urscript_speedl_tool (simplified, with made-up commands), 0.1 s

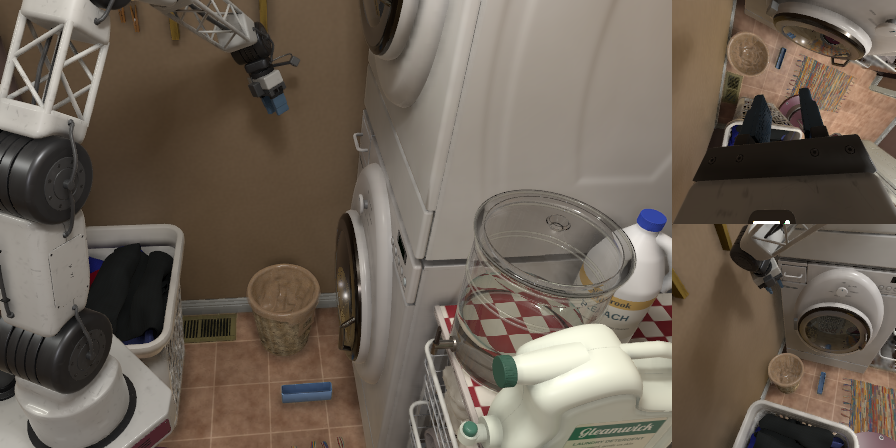R -126 751 1395, 38 91 -13, 59 -35 -72, 37. Camera 1767, 3 64 77, 100 -5 0

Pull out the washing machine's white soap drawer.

speedl(in_tool([0.097, 0.067, 0.077, -0.20, 0.25, -0.69]), a=5)
rq_move(184)
